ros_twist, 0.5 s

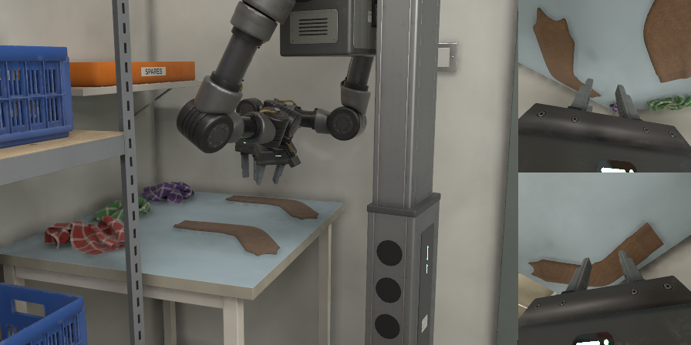R 445 -193 882, 0 0 -100, 93 -37 0, 50. L 303 -54 905, 43 -30 -85, 60 80 2, 42. Base. Camera -557 1397 1236, 51 -84 -18, -85 -52 -1

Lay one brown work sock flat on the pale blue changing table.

right_twist: {linear: {x: 0.000, y: 0.000, z: 0.000}, angular: {x: 0.00, y: 0.00, z: 0.00}}
right_gripper: {position: 0.050}
left_twist: {linear: {x: -0.104, y: 0.001, z: -0.063}, angular: {x: 0.00, y: 0.09, z: -0.16}}
left_gripper: {position: 0.042}
cmd_vel: {linear: {x: 0.000, y: 0.000}, angular: {z: 0.000}}
